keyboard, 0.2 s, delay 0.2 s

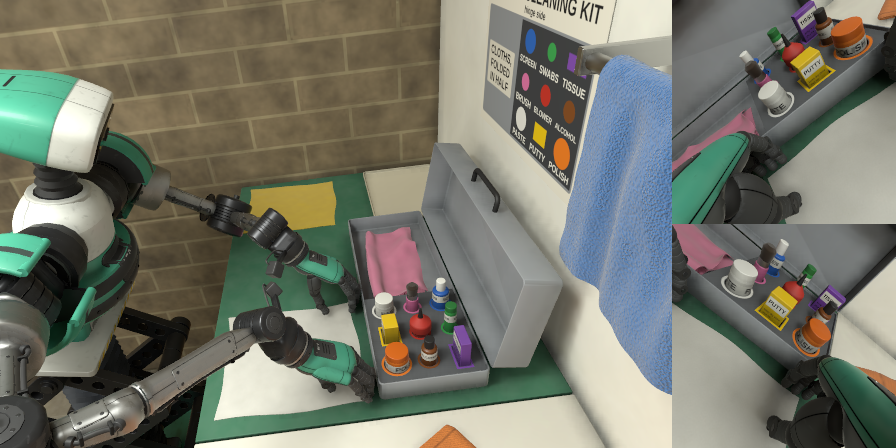R -66 688 532, -3 100 4, 99 3 14, 39, tips 19 39 125, 21 93 125, 4 93 125, -13 94 122, -28 95 107. L -80 687 732, -3 100 -4, -100 -3 -3, 39, tips 19 -39 125, 21 -93 125, 4 -93 126, -13 -93 122, -28 -95 107. Base. Camera 707, -5 55 84, 100 10 0

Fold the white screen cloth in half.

R> a1 f2 L> a1 f1
